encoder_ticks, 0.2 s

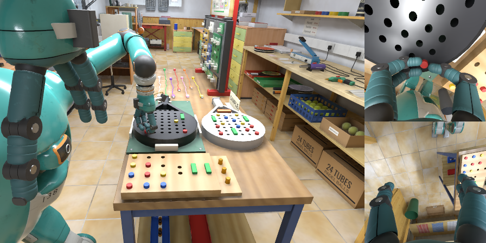R joints 22 139 41 98 -36 105 133, 353 -262 309, 0 0 -100, 0 100 0, 126, tips 0 -75 146, 12 74 147, -12 74 147. L joints 130 95 -93 141 -74 80 18, 343 241 44, 0 0 -100, 61 -79 0, 11, tips 0 14 129, 12 -14 130, -12 -13 130. Torso joints 382. Base. Camera 485 -477 445, -2 90 -44, 100 4 4
2294,3631,2518,3164,1633,3245,3560,126,0,-75,146,12,74,147,-12,74,147,3528,3129,994,3653,1205,2964,2258,11,0,14,129,12,-14,130,-12,-13,130,382,0,0,2048

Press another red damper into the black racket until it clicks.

2293,3630,2517,3164,1633,3244,3560,126,0,-75,146,12,74,147,-12,74,147,3542,3100,1011,3622,1231,2980,2241,20,0,21,129,12,-21,130,-12,-20,130,382,0,0,2048
